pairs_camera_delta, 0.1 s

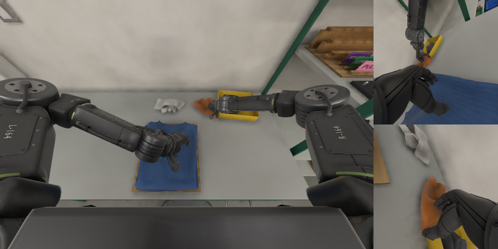R 165 -72 759, 23 47 85, -42 -74 52, 55, tips 13 5 105, 18 73 105, 3 73 105, -10 73 102, -24 75 92. L -23 103 513, 0 58 82, -64 63 -45, 55, tips 13 -6 105, 18 -73 106, 3 -73 105, -11 -74 102, -23 -75 92. Base. Head 0 54. Camera 772, 0 -58 -82

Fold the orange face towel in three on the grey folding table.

R: position x=+0 y=+2 z=+4 grip=+1 thumb thumb_x=+0 thumb_y=+0 thumb_z=+0 index index_x=+0 index_y=+0 index_z=+0 middle middle_x=+0 middle_y=+0 middle_z=+0 ring ring_x=+0 ring_y=+0 ring_z=+0 little little_x=+0 little_y=+0 little_z=+0 | L: position x=+0 y=+0 z=+0 grip=+1 thumb thumb_x=+0 thumb_y=+1 thumb_z=+0 index index_x=+0 index_y=+0 index_z=+0 middle middle_x=+0 middle_y=+0 middle_z=+0 ring ring_x=+0 ring_y=+0 ring_z=+0 little little_x=+0 little_y=+0 little_z=+0 | base forward=+0 left=+0 turn_left=+0.0
